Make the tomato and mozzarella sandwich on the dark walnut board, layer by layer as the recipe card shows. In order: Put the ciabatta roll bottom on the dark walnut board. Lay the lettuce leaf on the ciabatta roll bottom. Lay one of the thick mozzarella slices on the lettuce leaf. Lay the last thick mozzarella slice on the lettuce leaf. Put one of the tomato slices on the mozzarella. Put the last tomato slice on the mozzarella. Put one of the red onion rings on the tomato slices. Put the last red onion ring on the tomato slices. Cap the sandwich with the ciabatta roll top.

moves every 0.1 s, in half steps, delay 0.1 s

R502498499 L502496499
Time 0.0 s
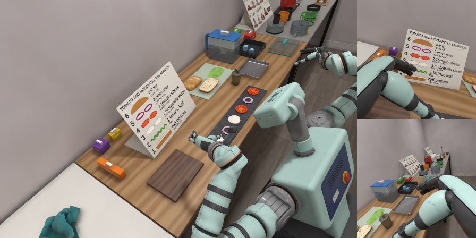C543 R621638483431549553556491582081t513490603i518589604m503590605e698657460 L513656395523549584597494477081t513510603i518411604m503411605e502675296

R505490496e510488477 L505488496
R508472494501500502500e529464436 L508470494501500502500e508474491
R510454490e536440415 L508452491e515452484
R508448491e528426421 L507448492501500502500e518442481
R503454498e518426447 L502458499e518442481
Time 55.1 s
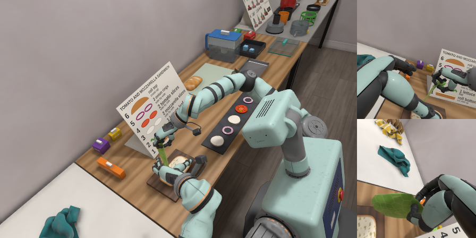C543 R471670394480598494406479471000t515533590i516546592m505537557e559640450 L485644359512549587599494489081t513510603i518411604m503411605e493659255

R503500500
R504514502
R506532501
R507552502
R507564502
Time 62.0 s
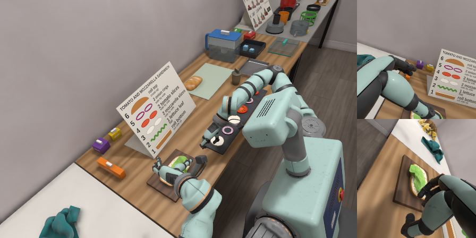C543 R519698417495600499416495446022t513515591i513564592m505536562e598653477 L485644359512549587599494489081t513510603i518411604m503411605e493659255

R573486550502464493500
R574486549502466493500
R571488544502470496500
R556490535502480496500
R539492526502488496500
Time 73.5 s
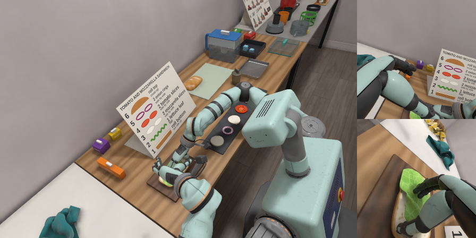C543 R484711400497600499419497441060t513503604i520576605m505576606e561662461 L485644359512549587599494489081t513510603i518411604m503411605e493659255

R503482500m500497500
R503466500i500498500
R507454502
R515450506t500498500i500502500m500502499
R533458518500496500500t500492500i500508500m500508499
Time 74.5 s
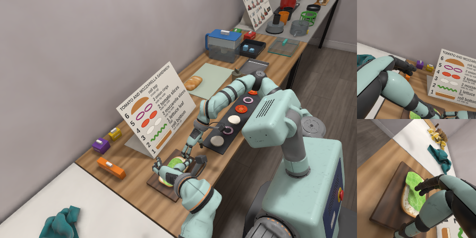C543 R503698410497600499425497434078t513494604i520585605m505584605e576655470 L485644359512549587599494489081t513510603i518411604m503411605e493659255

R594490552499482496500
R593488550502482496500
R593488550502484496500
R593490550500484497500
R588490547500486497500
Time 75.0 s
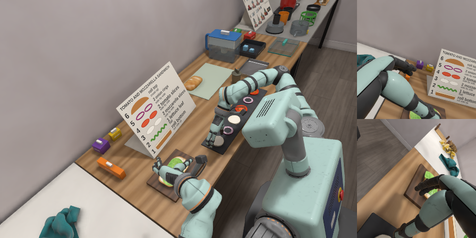C543 R528695424498600500435499424078t513494604i520585605m505584605e603656478 L485644359512549587599494489081t513510603i518411604m503411605e493659255

R578490541501488494500
R558492531499492496500
R540494523500494497500
R521496512
hold
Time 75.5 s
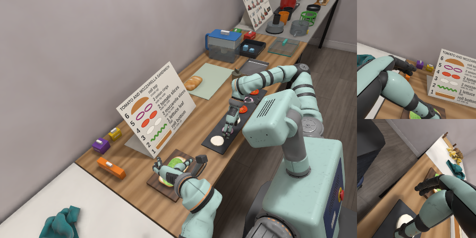C543 R544694433500600500442500418078t513494604i520585605m505584605e624654477 L485644359512549587599494489081t513510603i518411604m503411605e493659255

hold
R502498499
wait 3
R500498497
hold
hold
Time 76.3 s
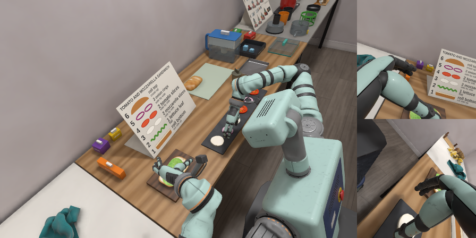C543 R544694433500600500442500418078t513494604i520585605m505584605e624654477 L485644359512549587599494489081t513510603i518411604m503411605e493659255

hold
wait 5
R492506503
R479518508
R466530515
R457540520
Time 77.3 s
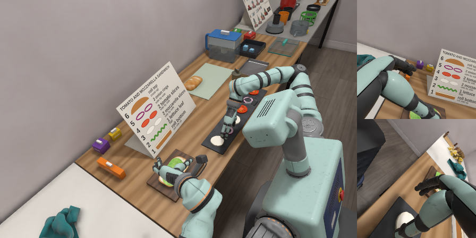C543 R540697435501600500442500418078t513494604i520585605m505584605e621656477 L485644359512549587599494489081t513510603i518411604m503411605e493659255

R453544520
R454542519
R465530516
R476520511
R489508506
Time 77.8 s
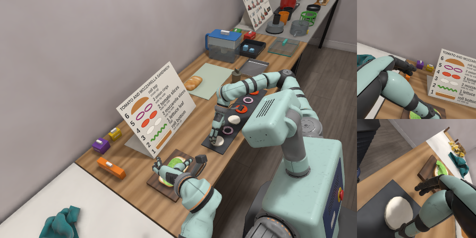C543 R529708440501600500442500418078t513494604i520585605m505584605e611663480 L485644359512549586599494489081t513510603i518411604m503411605e493659255

hold
hold
R502498499
R502500499
R508510497
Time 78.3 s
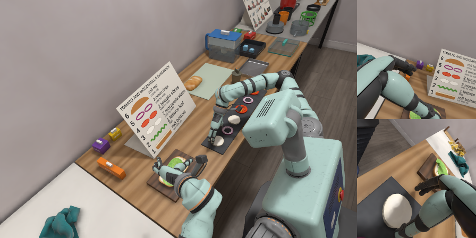C543 R528709440500600500442500418078t513494604i520585605m505584605e609664480 L485644359512549587599494489081t513510603i518411604m503411605e493659255

R512520496501500502500
R511524494
R508522497
R506520498
R503516498
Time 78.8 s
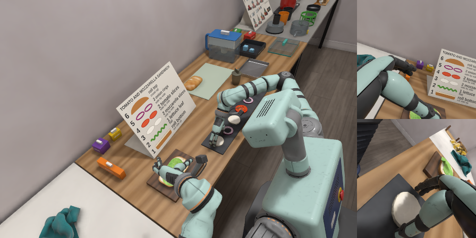C543 R530715440500600500442500418078t513494604i520585605m505584605e611666480 L485644359512549587599494489081t513510603i518411604m503411605e493659255

hold
R502500499
Rt500504500i500496500m500497500
Rt500507500i500494500m500494500
hold
Rt500503500m500499500
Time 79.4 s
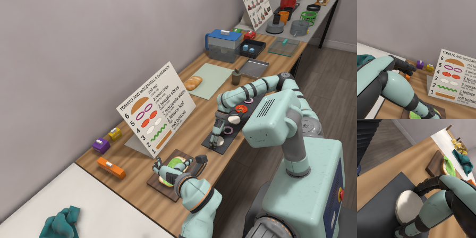C543 R530717439500600500442500418071t513498604i520581605m505582605e611667480 L485644359512549587599494489081t513510603i518411604m503411605e493659255

Rt500503500i500498500m500498500
Rt500501500i500498500m500497500
Rm500497500
hold
hold
R496496491
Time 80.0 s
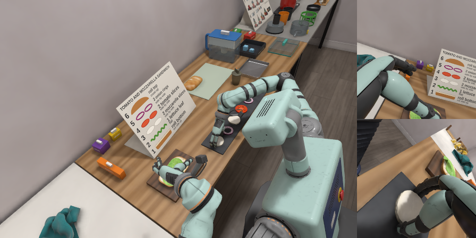C543 R530717439500600500442500418063t513502604i520577605m505577605e611667480 L485644359512549587599494489081t513510603i518411604m503411605e493659255

R490496483
R487498480
R488498481
R494496489e487496500
hold
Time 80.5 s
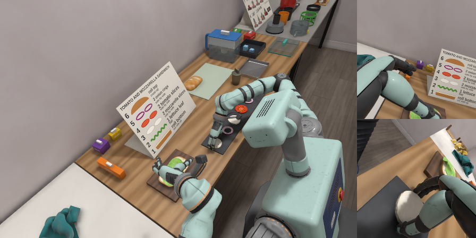C543 R527717435500600501442500418063t513502604i520577605m505577605e607667480 L485644359512549587599494489081t513510603i518411604m503411605e493659255

hold
hold
R500500497503502498500
R500502497508502494500
R499502496511500492500
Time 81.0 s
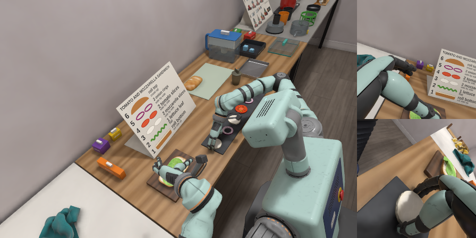C543 R527717435501600502442503419063t513502604i520577605m505577605e606666480 L485644359512549587599494489081t513510603i518411604m503411605e493659255

R499502496511500492500t500502500i500499500
R499502496508500494500t500506500i500497500m500497500
R500500497
R500498497503500498500t500506500i500496500m500496500
R499498496t500505500i500496500m500496500
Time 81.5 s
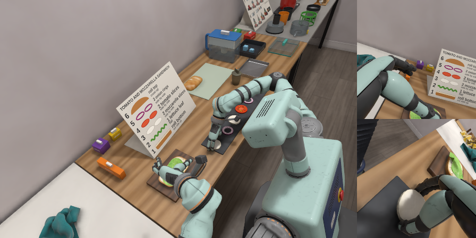C543 R526718434507599509442511419057t513506604i520576605m505576605e601665479 L485644359512549587599494489081t513510603i518411604m503411605e493659255

R499498496502500499500i499496500m500496500
R499498496t500504500i499496500m500496500
R499498496502500499500t500504500i500496500m500496500
R500498497503500498500t500504500i500496500
R500498497t500504500m500497500
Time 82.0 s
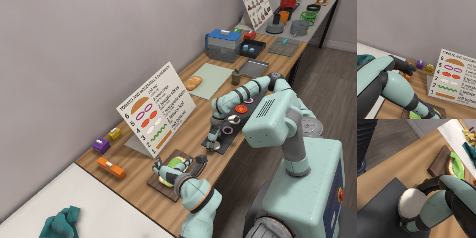C543 R525718433508599511442514419048t513510604i520571605m505571605e599665479 L485644359512549587599494489081t513510603i518411604m503411605e493659255

R500498497i500496500m500497500
R500498497503500500500t500504500m500497500
R500498497i500497500
R500498497502500499500i500497500m500498500
R500498497t500503500i500497500m500497500
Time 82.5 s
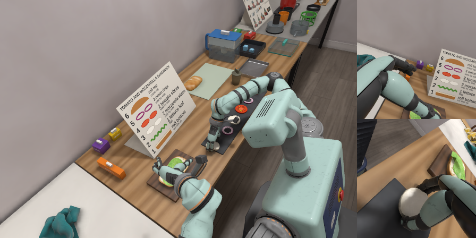C543 R525718432509599513442515420042t513513604i520568605m505568605e598664479 L485644359512549587599494489081t513510603i518411604m503411605e493659255

Rt500503500i500497500
Rt500503500i500497500
Rt500503500i500497500m500498500
Rt500503500
Ri500497500m500497500
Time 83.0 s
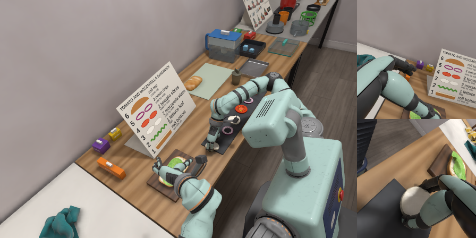C543 R525718432509599513442516420038t513516604i520566605m505566605e597664479 L485644359512549587599494489081t513510603i518411604m503411605e493659255

Rt500503499
Ri500497500
Rt500501500
hold
hold
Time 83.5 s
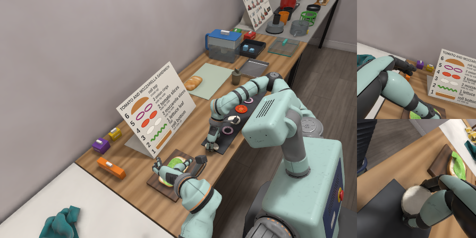C543 R524718432509599513442516420035t513518604i520565605m505565605e597664479 L485644359512549587599494489081t513510603i518411604m503411605e493659255

R503498500502500499500t500503500i499496500m500496500
R500498500503498498500t500504499m500496499
R500500500505498496500i499495500m500496499
R502500499t500504499m500496499
R502500499504500499500t500502500
R502500499t500502500
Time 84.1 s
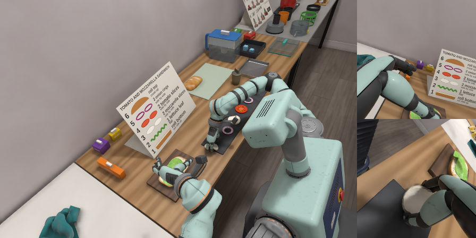C543 R524718432511598515443519420030t513521604i520563605m505563605e595664478 L485644359512549587599494489081t513510603i518411604m503411605e493659255

R502500499503500498500t500502500i500496500m500497500
R500498500m500497500
R500498500503500498500t500502500m500497500
R502498499503500498500t500503499i500496499m500497499
Rm500497499
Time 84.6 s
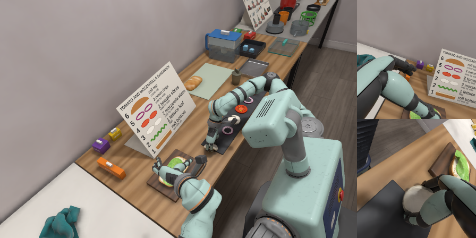C543 R524718431512598518444522420026t513523604i520561605m505561605e593663478 L485644359512549587599494489081t513510603i518411604m503411605e493659255

Rm500497499
R503498500
Rt500501500
Rt500502500i500496500m500497500
R503496500502502499500t500504499m500496499
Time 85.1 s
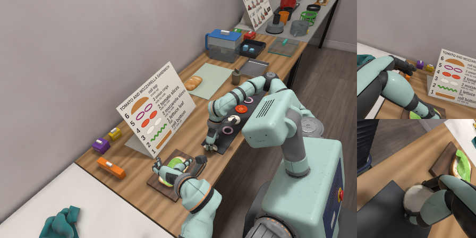C543 R524718431513597519444523420023t513525603i520560605m505560605e593663478 L485644359512549587599494489081t513510603i518411604m503411605e493659255

R502494499503502498500t500505499i499495499
R502494499503500498500m500495499
R503494500504500499500i499495499
R503494500504500499500t500500501i500497500m500497500
R502496499505500496500
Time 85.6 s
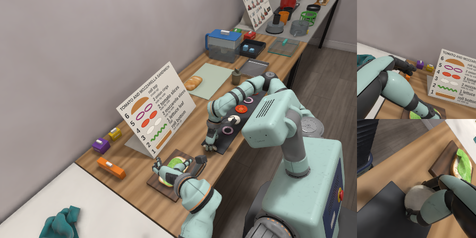C543 R523717431515597521444526421017t513528603i520558605m506558605e591662477 L485644359512549587599494489081t513510603i518411604m503411605e493659255

R500496500t500501500i500497499m500497499
Rt500503499i500496499m500496499
R503494500t501505499m499495499
R502494499i500497500
R502494499502500499500
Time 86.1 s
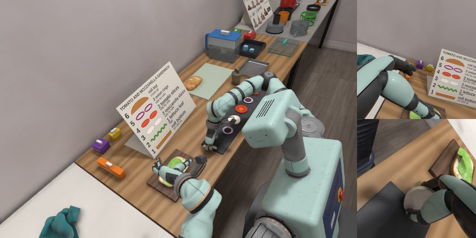C543 R523716430516596523444528422013t513530603i520555604m506557605e590661477 L485644359512549587599494489081t513510603i518411604m503411605e493659255

R502494499i500497500
Rt500502499m500497499
Rt500503499i500497499
hold
Ri499498500
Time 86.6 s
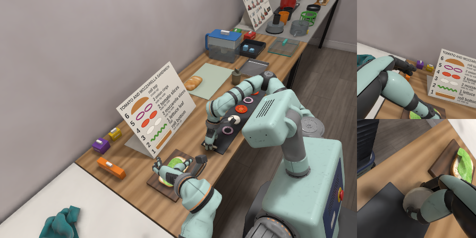C543 R523716430517596524445529422006t514532602i520551604m505552604e589661476 L485644359512549587599494489081t513510603i518411604m503411605e493659255

hold
Rm500498500
Rt500503500
R503496498t500504499i500498499
Ri500497499m500498499
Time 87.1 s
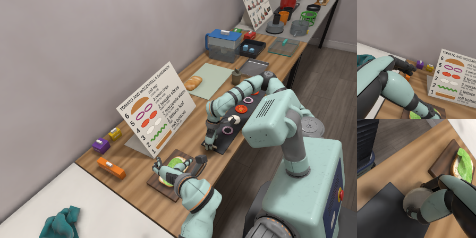C543 R523716430517596524445529422005t513533603i519550605m505551604e589661476 L485644359512549587599494489081t513510603i518411604m503411605e493659255

R503496500m500497499
Rt500504499
hold
hold
hold
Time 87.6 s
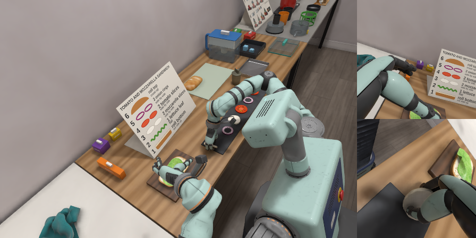C543 R523716430517596524445529422003t513533603i519549604m505549604e589660476 L485644359512549587599494489081t513510603i518411604m503411605e493659255

R502498499498500501500t500505499i500497500
hold
Rt500505498m500497499
Rt500505498i499496499
hold
hold
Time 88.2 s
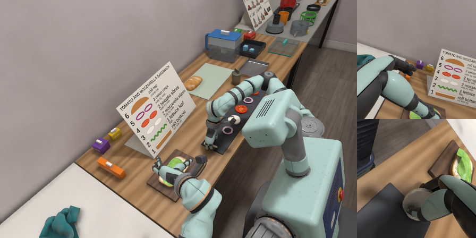C543 R523716430517596523444528422002t513534603i520549605m505549604e589661476 L485644359512549587599494489081t513510603i518411604m503411605e493659255

R500496500t501505498
hold
R502496499501500502500
hold
hold
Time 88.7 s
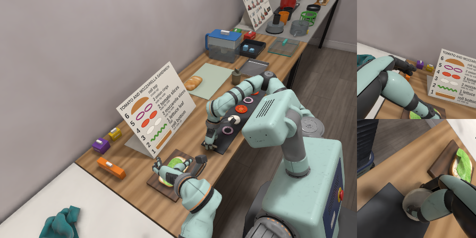C543 R523715430516596524444528422001t513534603i519548605m505548604e589661476 L485644359512549587599494489081t513510603i518411604m503411605e493659255

R503496500505500496500
R503494500507500492500
R500494497511500492500
R499494496511500492500
R500492497
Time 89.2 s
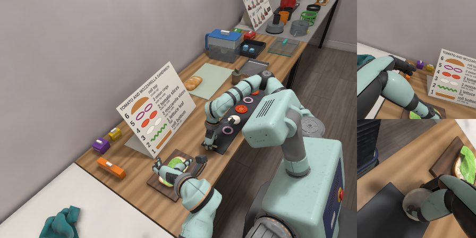C543 R523715430521593530446536424001t513535603i519548605m505548604e586659475 L485644359512549587599494489081t513510603i518411604m503411605e493659255

R502492499498500501500
R503492500495500504500
R503492500495500504500
R502492499495500504500
R502492499495500504500
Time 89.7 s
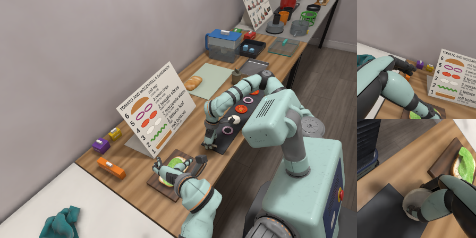C543 R523713430520594528446535423001t513535603i519548605m505548603e586658475 L485644359512549587599494489081t513510603i518411604m503411605e493659255

hold
R503496500500500503500
hold
hold
R502482499t500504499m500498500
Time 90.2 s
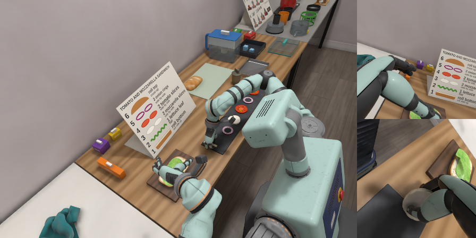C543 R523713430518595526445532423001t513535603i519548605m505548603e587658475 L485644359512549587599494489081t513510603i518411604m503411605e493659255

R502468499t500503499i500498499
R502460499498500501500t500502499m500499500
R500456497t500502500
R493458490499504498500i500499500
R485464484499508498500t500502500
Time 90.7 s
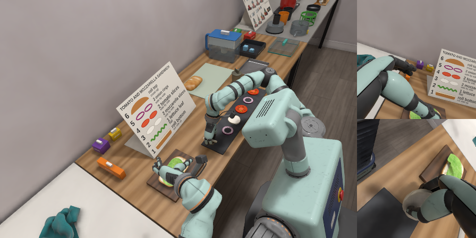C543 R522704429518595525445531423002t513533603i520548604m505548604e588655475 L485644359512549587599494489081t513510603i518411604m503411605e493659255

R472470473498516501500
R460476463500526503500
R455482456501532502500
R454486455500534500500
R455488456498534501500e456476468
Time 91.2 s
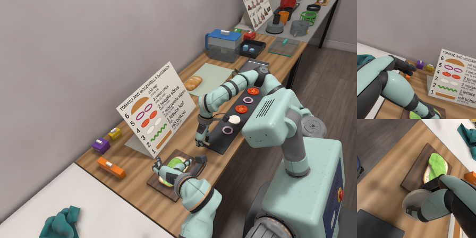C543 R512698420524595521429532437002t513533604i520548605m505548604e578649469 L485644359512549587599494489081t513510603i518411604m503411605e493659255

R457488460500536503500
R460486463500536503500
R461486464500536503500
R461488464500536503500
R461488464500536503500
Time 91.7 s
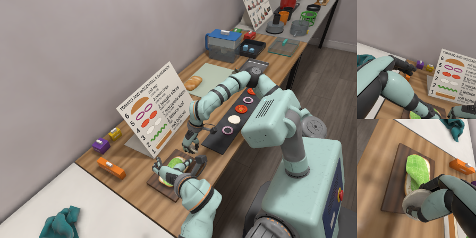C543 R500695409529595511412531464002t513533604i520548605m505548604e567642459 L485644359512549587599494489081t513510603i518411604m503411605e493659255

R460488463500534503500
R458488461500534503500
R458486461500536503500
R457486460500536503500
R456486458500532503500
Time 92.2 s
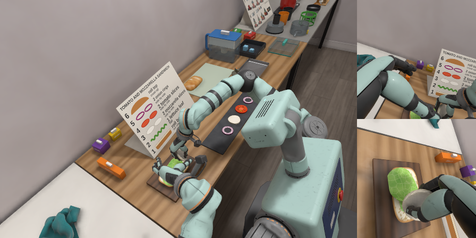C543 R488692398530595501405530495002t513533604i520548605m505548604e557637446 L485644359512549587599494489081t513510603i518411604m503411605e493659255

R458486457500530503500
R465488466501522502500
R476490475501514502500
R489494488500508503500
hold
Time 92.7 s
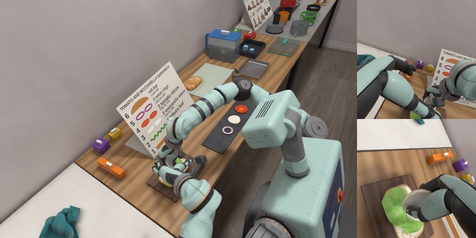C543 R478690388530595495406530515002t513533604i520548605m505548604e549635431 L485644359512549587599494489081t513510603i518411604m503411605e493658255

R503498500
R503498500501500502500
hold
R503498500
R503512500
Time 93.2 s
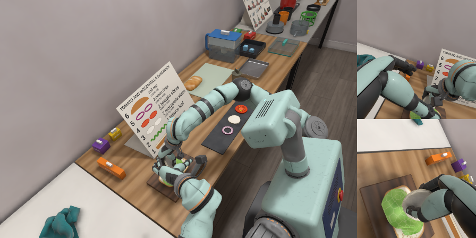C543 R478690388528596495406529516002t513533604i520548605m505548604e549635430 L485644359512549587599494489081t513510603i518411604m503411605e493659255

R503528500
R504538499
R503540500500498497500
R502534499500498493500
R500526500498500491500
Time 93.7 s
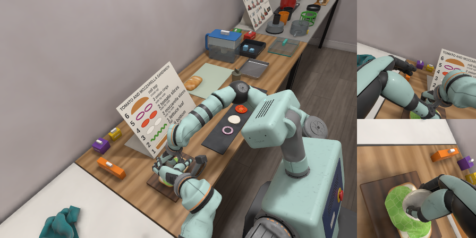C543 R478700388530595496406531515002t513533604i520548605m505548604e547639431 L485644359512549587599494489081t513510603i518411604m503411605e493659255

R496522501499500488500
R492522503498500487500
R488520504497500490500
R488516504500500493500
R494508502
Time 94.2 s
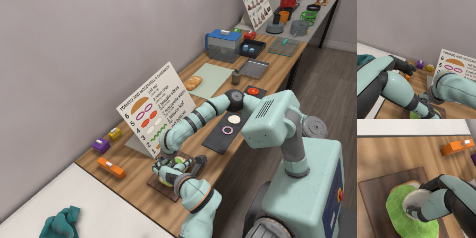C543 R475706389541591494410541514002t513533604i520548605m505548604e543646428 L485644359512549587599494489081t513510603i518411604m503411605e493658255

hold
hold
hold
hold
hold
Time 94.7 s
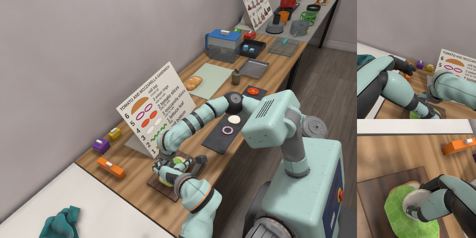C543 R475707389541591494410542514002t513533604i520548605m505548604e542647426 L485644359512549587599494489081t513510603i518411604m503411605e493658255

hold
hold
R506496501500500510500t500502499m500499500
R506496501502500519500t500499500i500499500m500500501e512482516
R503496500502500523500t500497501i500501501m500501501
R503496500504502525500t500494501i500504500m500503500
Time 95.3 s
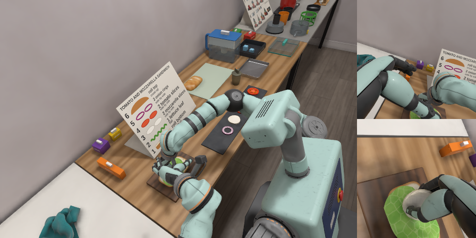C543 R475707389535594495408535515003t513533604i520548605m505549605e543645428 L485644359512549587599494489081t513510603i518411604m503411605e493658255

R501498502504502525500t500493501i500505500m500504500
R500498500502500523500t500496500i500502500m500502500
R498498501502500519500t500493500i500506500m500506500
R497498502502500513500t500498500i500502500m500502500
R494496502502500509500t500493500i500507500m500507500
